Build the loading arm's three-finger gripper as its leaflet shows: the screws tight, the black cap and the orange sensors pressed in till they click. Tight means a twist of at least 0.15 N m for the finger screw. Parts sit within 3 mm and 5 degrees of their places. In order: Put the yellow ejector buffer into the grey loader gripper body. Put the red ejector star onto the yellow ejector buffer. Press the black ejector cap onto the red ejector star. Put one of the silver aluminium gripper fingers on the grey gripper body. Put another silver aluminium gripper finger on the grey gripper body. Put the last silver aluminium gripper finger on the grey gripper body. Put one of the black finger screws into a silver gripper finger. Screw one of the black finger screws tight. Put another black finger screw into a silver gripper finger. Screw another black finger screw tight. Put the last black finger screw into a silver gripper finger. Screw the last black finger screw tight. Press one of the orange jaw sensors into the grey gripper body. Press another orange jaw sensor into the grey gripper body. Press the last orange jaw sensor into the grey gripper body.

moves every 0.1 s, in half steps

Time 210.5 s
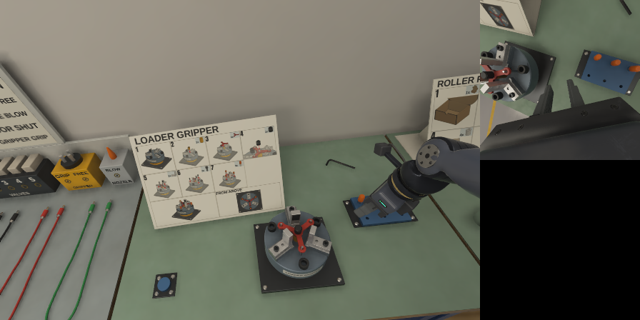C546 R565637332470593523579511560030e585533249

R589524563521526514500
R586526563522526510500
R587528564522524507500
R587532564521524503500
R585534561520522498500
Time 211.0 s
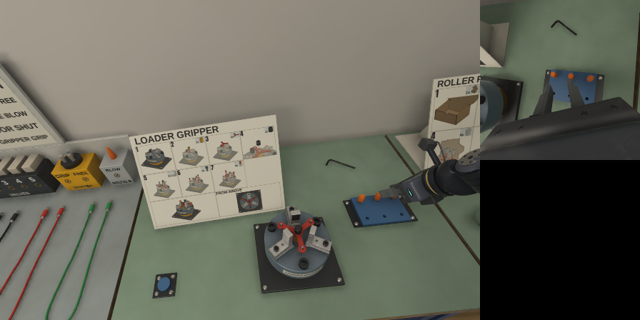C546 R589644349472584547591507542030e593537260

R574532552517518495500
R559526541514514495500
R537518529510510496500
R520512517506506497500
R508506506
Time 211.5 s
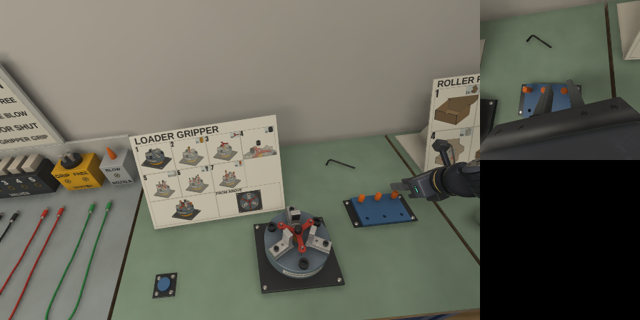C546 R601650357480580557594501533030e598541268

hold
hold
hold
hold
hold
R499498499
hold
R499500499
R499500499
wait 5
R503514500
